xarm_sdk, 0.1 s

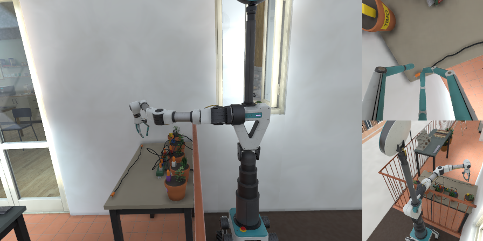R -394 -809 135, -24 8 -97, 48 -86 -19, 18, tips 0 -33 199, 6 3 199, -6 4 199. Base. Camera 1339 -369 746, -96 -6 -27, -4 100 -6
arm.set_servo_cartesian([-394.2, -808.8, 135.4, -168.8, 9.8, 31.1])
arm.set_gripper_position(88)
arm.move_thumb(0.0, -33.4, 199.3)
arm.move_index(5.7, 2.7, 199.3)
arm.move_middle(-5.8, 3.5, 199.3)
base.move(0.0, 0.0, 0.0)

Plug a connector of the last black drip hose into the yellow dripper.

arm.set_servo_cartesian([-432.0, -832.9, 122.3, -173.7, 18.6, 21.9])
arm.set_gripper_position(84)
arm.move_thumb(0.0, -33.5, 199.2)
arm.move_index(5.0, 2.2, 198.6)
arm.move_middle(-4.9, 3.2, 198.9)
base.move(-0.1, 0.0, 0.0)
